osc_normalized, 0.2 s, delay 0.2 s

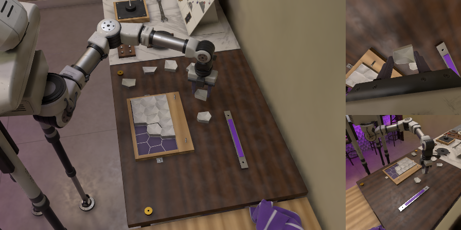R 774 206 80, 1 0 -100, 93 -37 1, 52. Base. Camera 574 -752 1154, 5 62 -78, 100 -8 0

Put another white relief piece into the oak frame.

[-0.202, -0.096, 0.004, -0.010, 0.007, -0.538, 0.22, 0.000, 0.000, 0.000]
